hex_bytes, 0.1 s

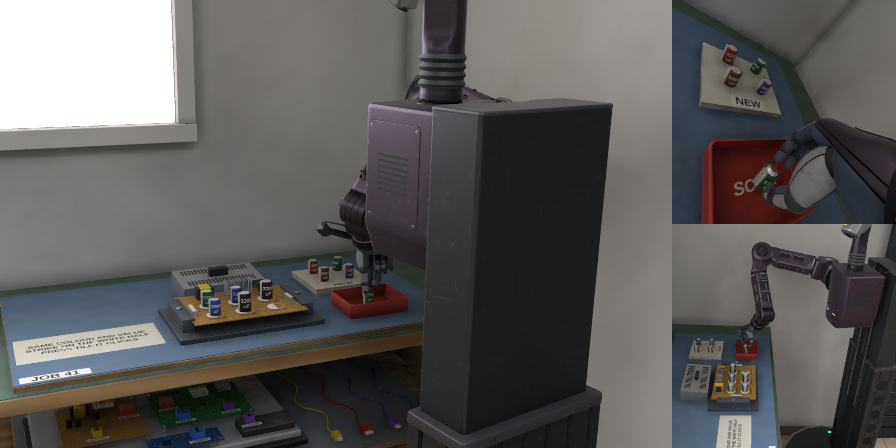R 74 504 1536, 1 100 0, 35 0 94, 27, tips 13 19 104, 19 58 106, 4 59 105, -8 32 50, -18 33 48. Base. Camera 566, 0 24 97, 100 -1 0

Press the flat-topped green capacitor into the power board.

83085177480080080089780080080080080080080080080080080F815800800800800800800
